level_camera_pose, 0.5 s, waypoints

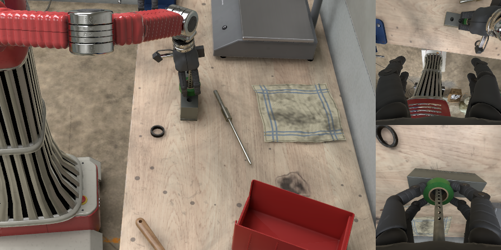R 62 1163 1234, 15 99 2, -12 0 99, 45, tips 19 -30 146, 18 31 146, -18 31 146, -18 -31 146. L -71 951 1358, 0 100 0, 12 0 -99, 126, tips 18 74 147, 18 -74 147, -18 -74 147, -18 74 147. Camera 1246, 4 73 68, 100 -5 0
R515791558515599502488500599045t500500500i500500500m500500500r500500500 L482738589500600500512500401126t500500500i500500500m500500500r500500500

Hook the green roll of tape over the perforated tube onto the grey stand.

R515792558515599502488500599031t500510498i500485497m500485497r500515496
